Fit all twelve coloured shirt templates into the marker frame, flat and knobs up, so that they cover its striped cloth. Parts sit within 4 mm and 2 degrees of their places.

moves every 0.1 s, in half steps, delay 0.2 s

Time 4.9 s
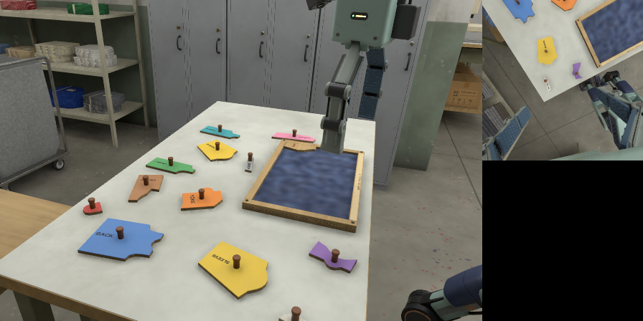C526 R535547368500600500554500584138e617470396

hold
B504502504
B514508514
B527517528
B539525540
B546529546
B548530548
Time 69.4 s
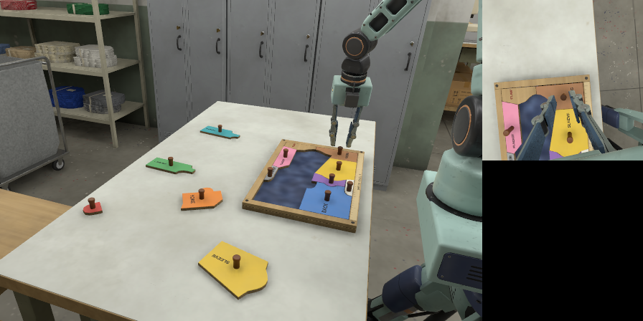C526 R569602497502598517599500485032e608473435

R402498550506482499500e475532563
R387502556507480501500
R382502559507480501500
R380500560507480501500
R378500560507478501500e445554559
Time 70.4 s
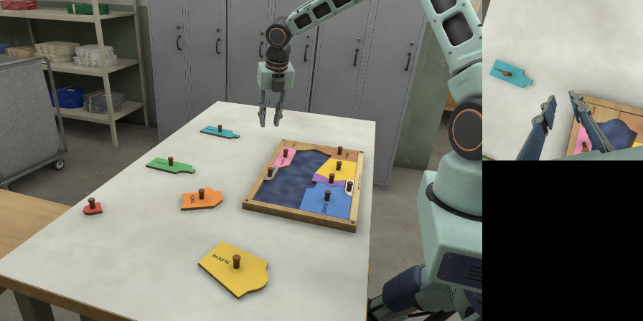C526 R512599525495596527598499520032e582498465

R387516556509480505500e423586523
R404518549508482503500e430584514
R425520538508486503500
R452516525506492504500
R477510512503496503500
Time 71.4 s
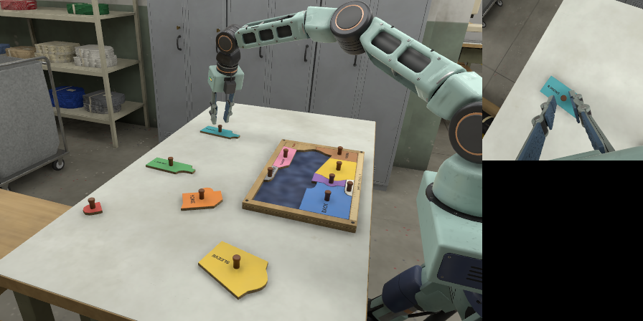C526 R479605542487594531592500539032e560525471

R500502500
R500514500
R500528500
R500534500
R500530500
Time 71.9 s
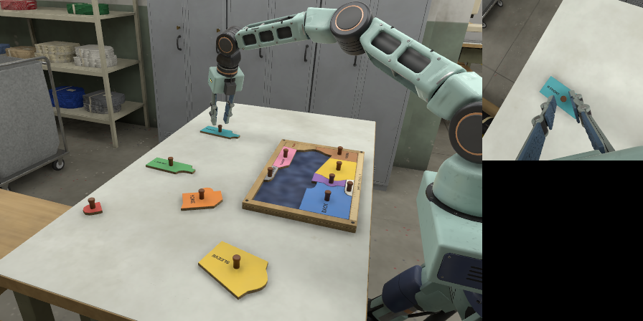C526 R479607542486594531592500539032e560525471

R500518500
R500508500500498500468
hold
R500500500500500500500
hold
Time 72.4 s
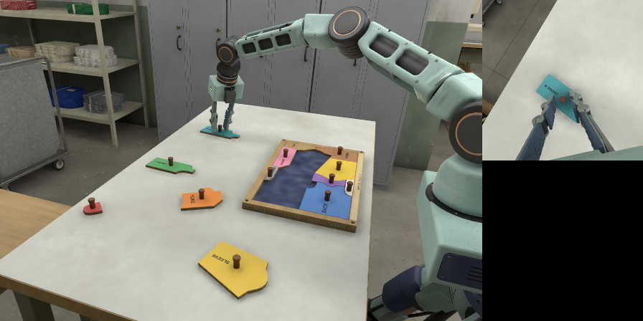C526 R479612542486594531592500540022e559527472

hold
R500500500
R500498500
R500488500
R501476497
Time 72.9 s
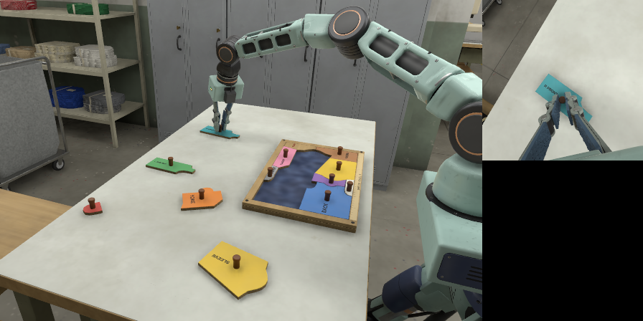C526 R479612542486594531592500540013e559527472

R504460489500496500500
R508448479500490500500
R519446454500476500500e552434499
R529454432499464498500
R539470411498454501500
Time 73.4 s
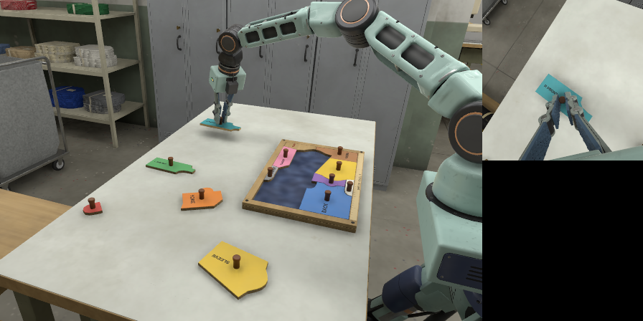C526 R480603538484594531589500545013e562521471

R543486394497446499500
R546496386497442499500
R546500386497440499500e584458493
R546500386497440499500e582470497
R546500386497442499500e575478495
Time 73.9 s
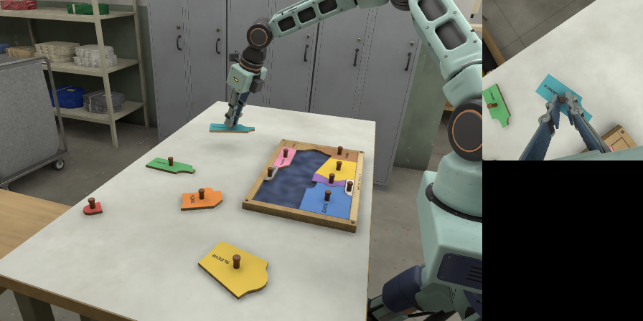C526 R491597512472594521559499581013e584500467

R546502386497442497500
R546502386497440499500
R546500386497440499500
R546500386497440499500e560510508
R544500387497440499500e555518515
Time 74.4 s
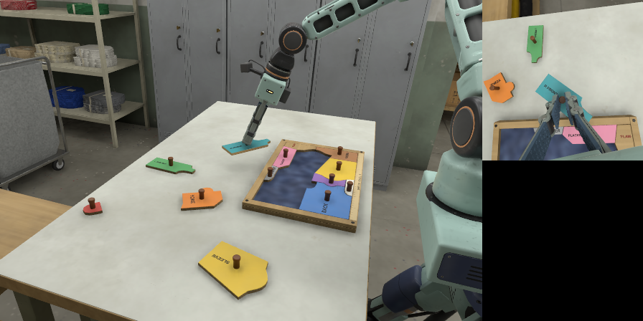C526 R505597478466594502503499600013e607492464

R544500391497442499500e546520515
R540502402497448499500
R533506417497458499500
R522514442497470499500
R511522467497482499500
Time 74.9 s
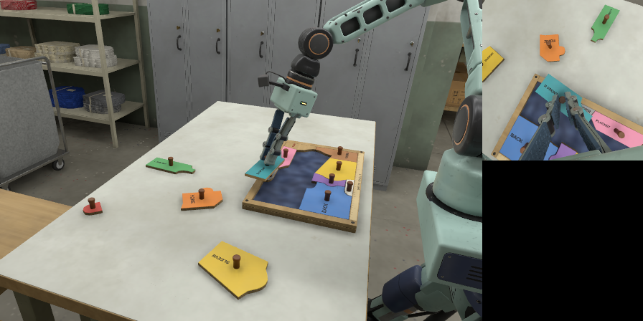C526 R515598453469594487458499591013e617495466

R504528485
R501530497498498501500
R500524500
R500518500
hold
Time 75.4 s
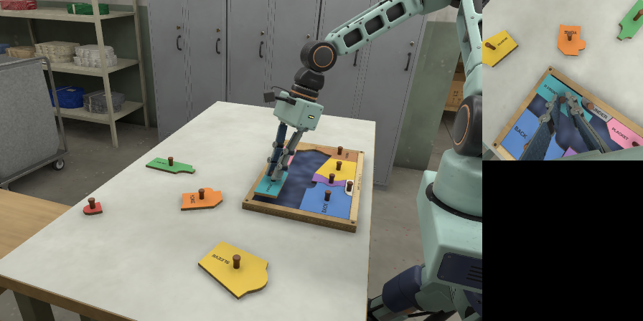C526 R518605446471594482448500586013e616499469

hold
hold
R498502501
R497504503500498500500
R497508503
R498510501
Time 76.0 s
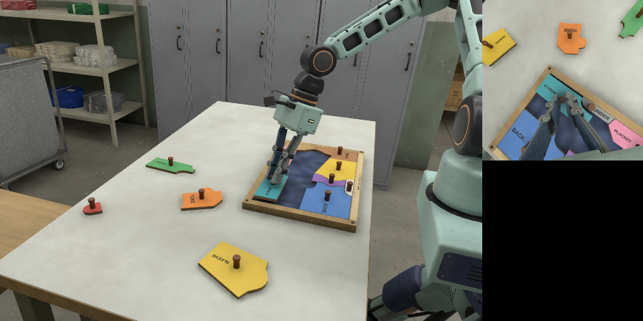C526 R518606446471594482448500586013e615499470

R497512499
R496512500
hold
R498504501500500500519
hold
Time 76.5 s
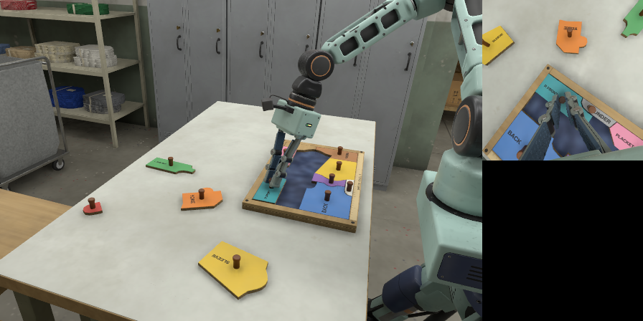C526 R517609447471594482447500585013e613500471

hold
hold
R500498500
R500488500
R502476499
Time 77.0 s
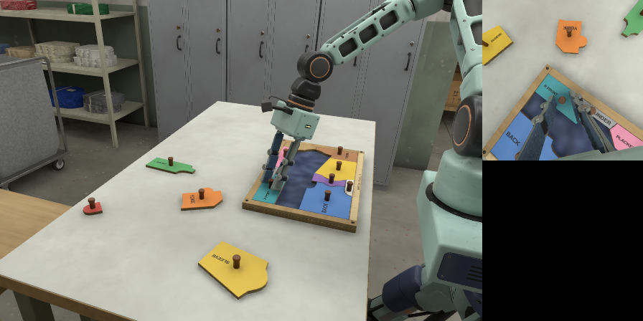C526 R517609447471594482447500585032e613500471

R501466497502502499500e514492492
R498460495502504499500e511486486
R493468479501514497500
R487480460502528495500
R478490435503546492500
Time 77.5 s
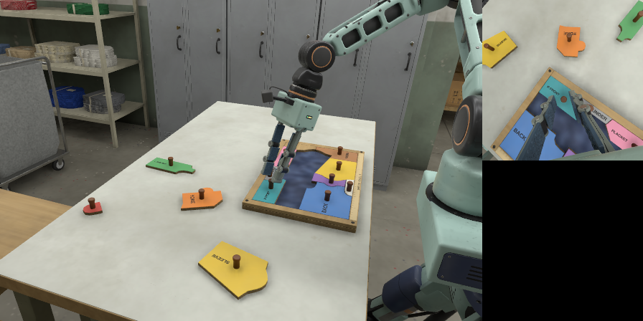C526 R517602446471594484450500587032e614495466

R474496417503558488500
R473500409502562486500
R471500410501564487500e409452398
R474498411499566487500e418478423
R473500409497566488500e421492441
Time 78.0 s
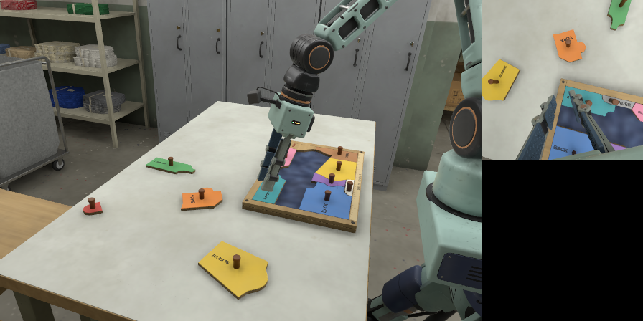C526 R511600426477597499495500600032e591476439

R470502402494568487500e418504453
R470502397492570486500e418516462
R469506396493570488500e417524467
R471514399491568489500
R474520407490564491500
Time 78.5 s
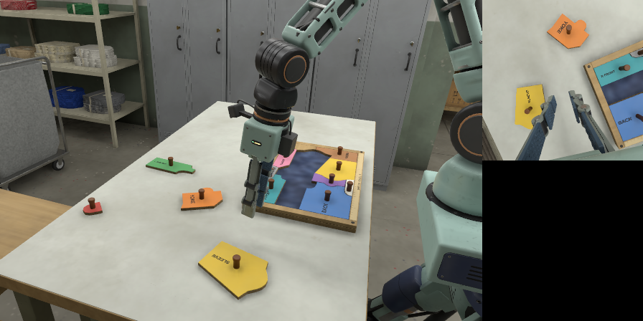C526 R504600403490599506551500586032e573476428

R478522426490552493500
R485520447492536497500
R492514473496520500500
R497508488496508502500
R498504496498502501500
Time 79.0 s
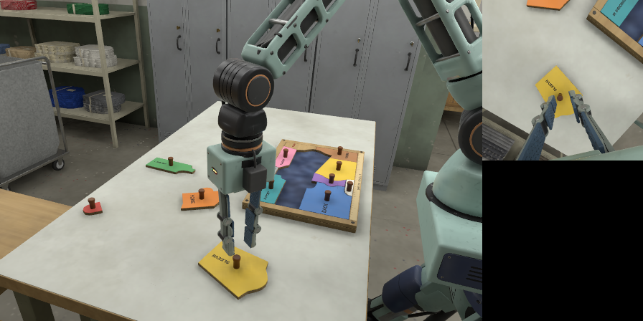C526 R497605380501600501588499548032e555484420

hold
R500500500
hold
R500504500
R500514500
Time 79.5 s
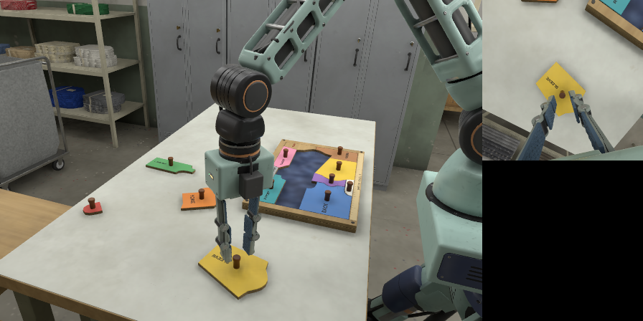C526 R497606380500600500589500546032e555484420

R500524500
R500528500
R500524500
R500514500
R500504500500500500468
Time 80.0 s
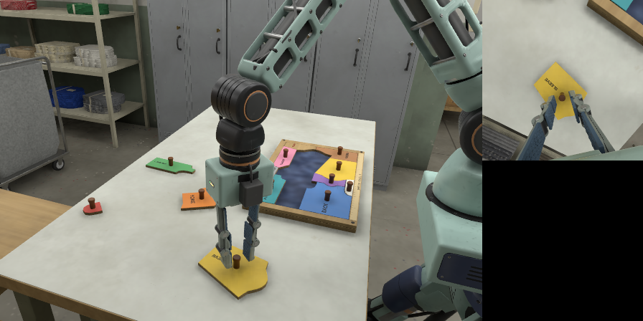C526 R497611380500600500589500546032e552486420

hold
hold
hold
hold
R500500500
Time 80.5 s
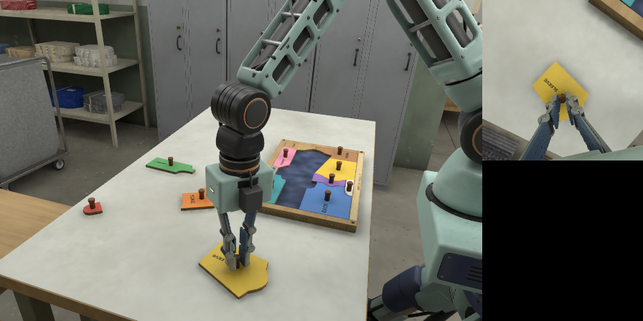C526 R497612380500600500589500546013e552487420

R500494500e503500507
R500484500e508494508
R502468505500498500500e520486506
R506454513500492500500e535478509
R515448535500484500500e549472518
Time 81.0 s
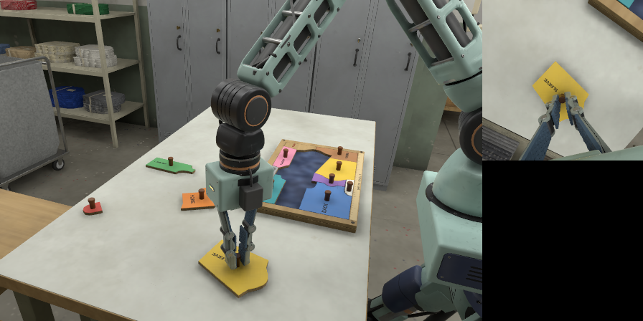C526 R497610380500600500589500546013e554485421

R527450562500472500500e563468529
R541462587500460500500e572472540
R549478605499452498500
R554490616501446497500
R555498620501444497500e572490545
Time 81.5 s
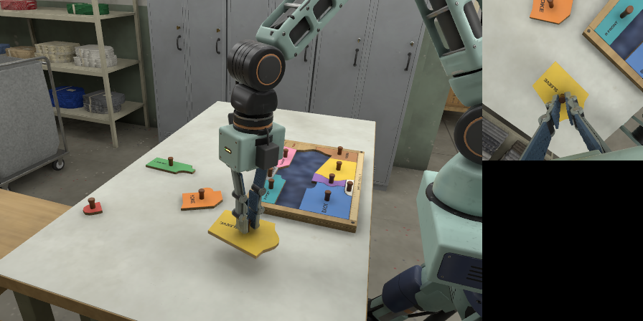C526 R504598395499600500574501567013e571478429

R555500620502444499500e569498548
R556500622502442499500e570504550
R556500622502442499500e570508550
R555500620502444499500e570516550
R556502622501444497500
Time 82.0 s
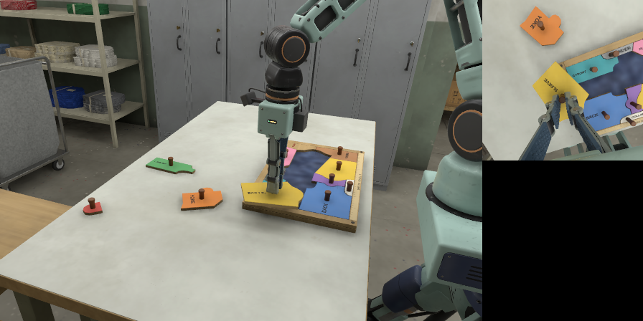C526 R519597427499600499530501595013e592477442

R556502622501442497500
R555500620502442499500e573534551
R554500618502444499500e572540549
R554502618502446499500e567544547
R552504617502446499500e563546544
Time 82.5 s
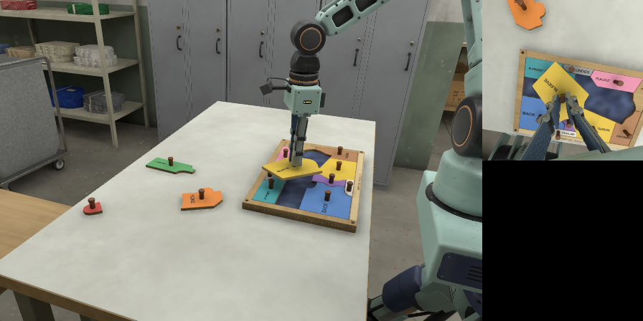C526 R534597460500600499477501597013e612486456

R548510603502450499500e549546537
R540518585502460499500e536542532
R527526560502472499500
R512530532502484499500
R503530512502492499500
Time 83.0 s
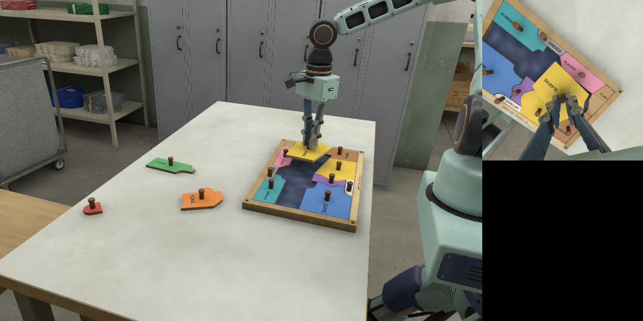C526 R546599486500600499440501580013e624496465

R499522503
R500514500
hold
hold
hold
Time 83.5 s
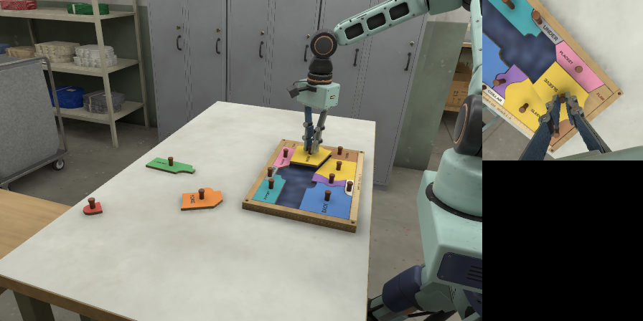C526 R547606490500600500434500575013e624500468

R500500500
R501502502
R501508502
R500512500
R500512500
R500510500
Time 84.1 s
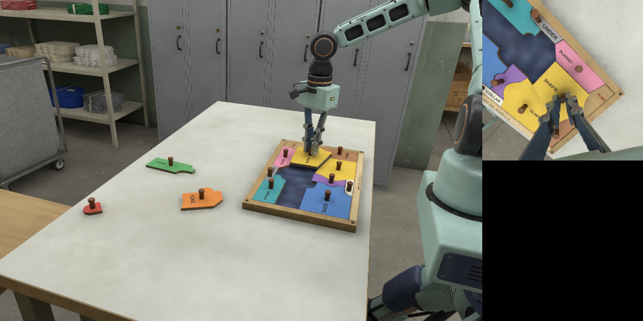C526 R547607490500600500434500575013e624500469

R500508500
R500504500500500500519
hold
hold
hold
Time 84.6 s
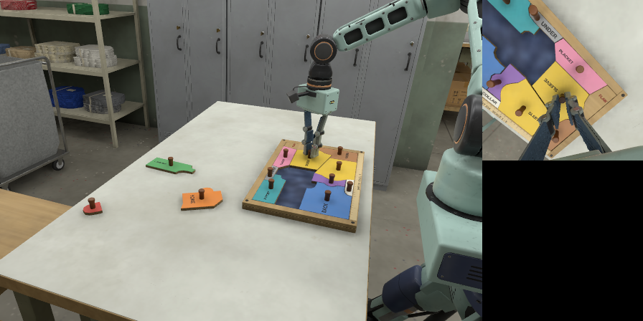C526 R547609490500600500434500575020e624501470

hold
hold
R500498500
R500490500
R500478500
R497466499500502500500e506490489
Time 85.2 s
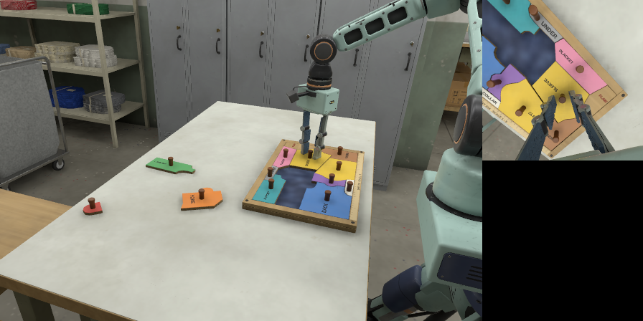C526 R547609490500600500434500575032e624501470

R494460496500506500500e503486488
R481466487500516500500e488482488
R463478475500530500500e467478489
R439490455500550500500e441474489
R420498442500566500500e420472487
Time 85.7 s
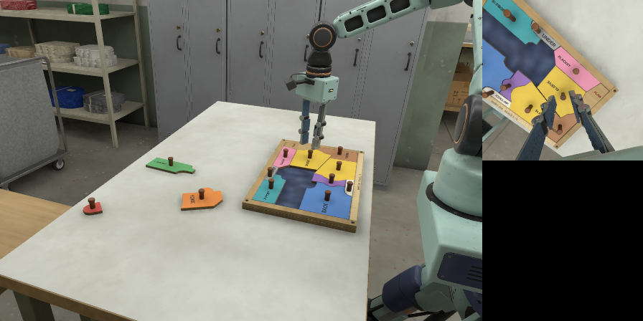C526 R545600488500600500441500581032e624497467

R409500433500574500500e408474484
R404500431500578500500e403478479
R406500430500580500500e404484477
R405500428501580502500e407490473
R403498429501582502500e407494469
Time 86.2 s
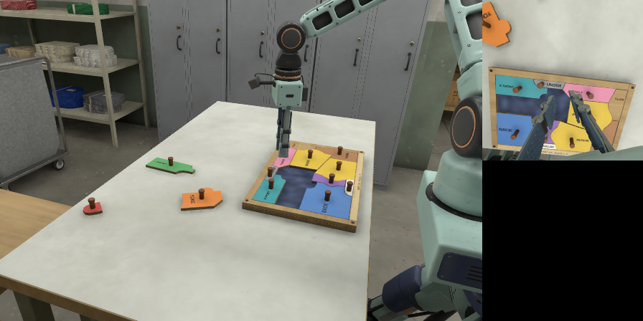C526 R519600470501600500509500600032e597490461

R406500430501580502500e409500468
R403502429501582502500
R405504428499580503500
R405508428499580503500
R409516433501576502500e417524465
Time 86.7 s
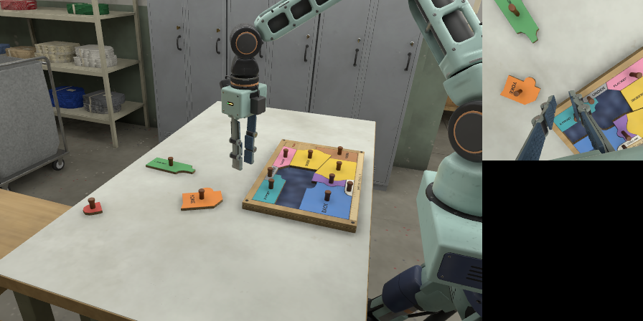C526 R496600453501600500570499572032e576490454

R425520444501562502500
R444520457501548502500
R465516474499532503500
R482512488499516503500
R495506498
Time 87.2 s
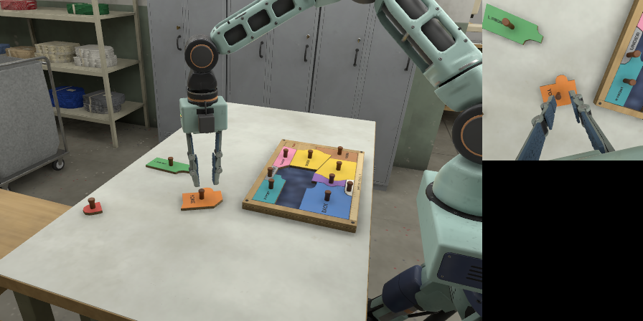C526 R475605437501600500598499520032e553497444

R499502498501500502500
hold
hold
R500510500
R498520501
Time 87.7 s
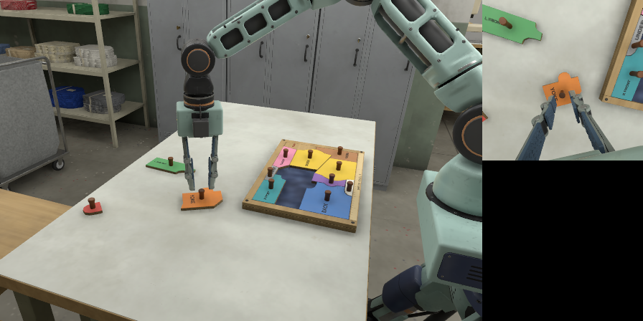C526 R474606436500600500599500517032e553497444

R498528501
R500528500
R502520499
R500508500500500500468
R500502500
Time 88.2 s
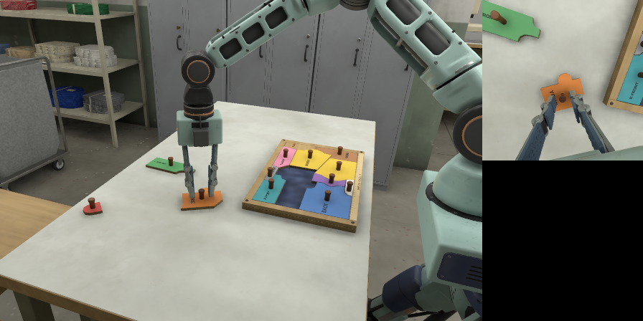C526 R474612437500600500598500517032e551499444

hold
hold
hold
hold
R500498500
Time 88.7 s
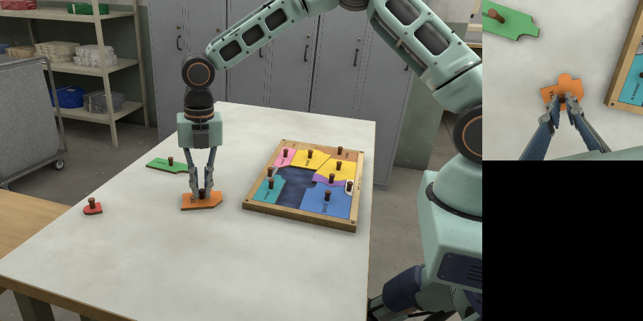C526 R474612437500600500598500517013e551500444

R500488500
R500476500500498500500
R505460502500494500500
R512450508500486500500e528480505
R526448515500468500500e540478515
R540454522499448498500
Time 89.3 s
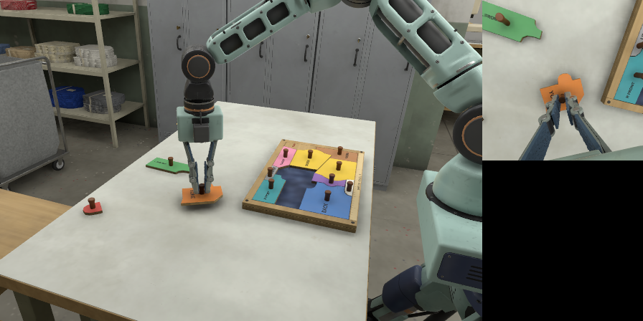C526 R475606437500600500598500521013e555496444

R553468527499432498500
R562486532499424498500
R566496534499420498500e561490534
R566498534499418498500e560496537
R563500533499418498500e559498535
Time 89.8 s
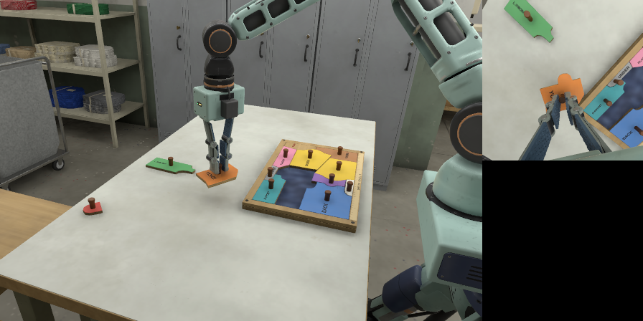C526 R486597443500600500577500564013e566491449

R565500533499416498500e560500532
R565502533499418498500e562504532
R564502535502418499500e564506531
R564500535502418499500e566510530
R565500533499418498500e568512529
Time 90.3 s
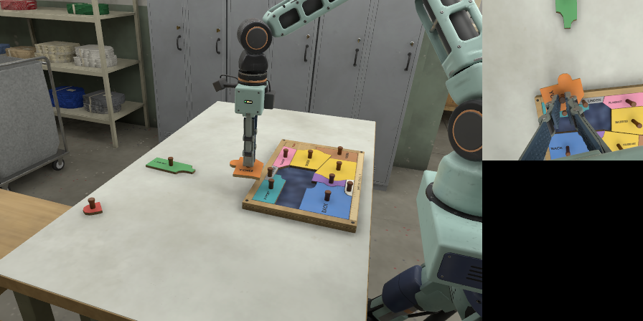C526 R504597452500600500510500600013e584490458

R565500533499418498500e569518528
R566500534499418498500e571522528
R565502533499418498500e571526528
R559506531500422500500e566528526
R551516526502434499500e554528522
